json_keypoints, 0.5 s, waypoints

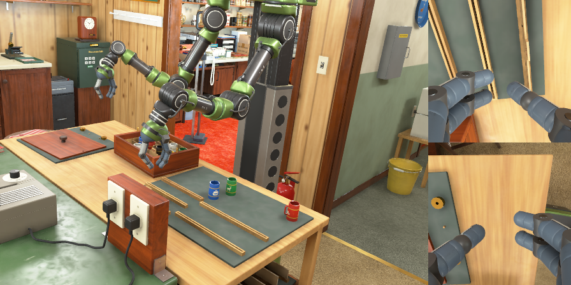R 555 -433 168, 0 0 -100, -96 -27 0, 30, tips 0 -24 146, 12 23 147, -12 23 147. L 693 362 134, -8 -1 -100, 99 -7 -8, 14, tips 0 16 145, 12 -15 147, -12 -14 146. Base. Camera 1301 1477 675, -57 -75 -34, -81 58 9
{"right": {"points": [554.9, -433.3, 287.6, 579.1, -426.7, 167.6, 531.2, -440.3, 167.5], "thumb": [0.0, -23.9, 145.6], "index": [11.5, 22.9, 146.5], "middle": [-11.5, 23.2, 147.0]}, "left": {"points": [702.6, 363.0, 254.0, 709.6, 361.0, 133.1, 676.1, 363.4, 135.8], "thumb": [0.0, 16.2, 145.5], "index": [11.5, -14.7, 146.8], "middle": [-11.5, -14.4, 146.2]}, "base": [0.0, 0.0, 0.000]}

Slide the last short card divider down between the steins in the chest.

{"right": {"points": [555.2, -433.0, 287.6, 579.4, -426.6, 167.7, 531.5, -440.1, 167.6], "thumb": [0.0, -24.0, 145.5], "index": [11.5, 22.5, 147.2], "middle": [-11.5, 23.3, 147.0]}, "left": {"points": [726.5, 448.8, 241.6, 732.9, 449.6, 120.6, 699.9, 443.5, 123.5], "thumb": [0.0, 16.7, 145.3], "index": [11.5, -15.0, 146.4], "middle": [-11.5, -14.6, 146.3]}, "base": [0.0, 0.1, 0.000]}
